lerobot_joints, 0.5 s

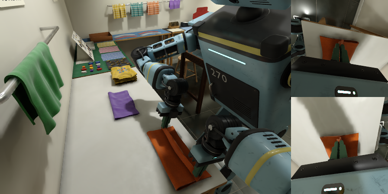R joints 98 26 -101 129 52 -90 15, 353 -69 825, 26 0 -97, -97 -2 -26, 4. L joints 94 49 -99 140 47 -86 5, 345 182 826, 25 1 -97, 97 1 25, 5. Torso joints 425. Base. Camera 585 399 1349, -25 -79 -56, -94 33 -5
{"right_j1.pos": 97.8, "right_j2.pos": 25.9, "right_j3.pos": -101.3, "right_j4.pos": 129.1, "right_j5.pos": 52.1, "right_j6.pos": -89.6, "right_j7.pos": 15.3, "right_grip.pos": 3, "left_j1.pos": 93.9, "left_j2.pos": 49.5, "left_j3.pos": -99.1, "left_j4.pos": 139.8, "left_j5.pos": 47.5, "left_j6.pos": -86.1, "left_j7.pos": 4.8, "left_grip.pos": 4, "t1.pos": 425.1, "forward.pos": 0.0, "left.pos": 0.0, "turn_left.pos": 0.0}

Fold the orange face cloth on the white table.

{"right_j1.pos": 95.6, "right_j2.pos": 25.2, "right_j3.pos": -103.3, "right_j4.pos": 129.8, "right_j5.pos": 48.8, "right_j6.pos": -89.9, "right_j7.pos": 17.4, "right_grip.pos": 0, "left_j1.pos": 91.1, "left_j2.pos": 49.5, "left_j3.pos": -100.9, "left_j4.pos": 140.5, "left_j5.pos": 43.3, "left_j6.pos": -86.2, "left_j7.pos": 6.8, "left_grip.pos": 5, "t1.pos": 425.1, "forward.pos": 0.0, "left.pos": -0.1, "turn_left.pos": 0.0}
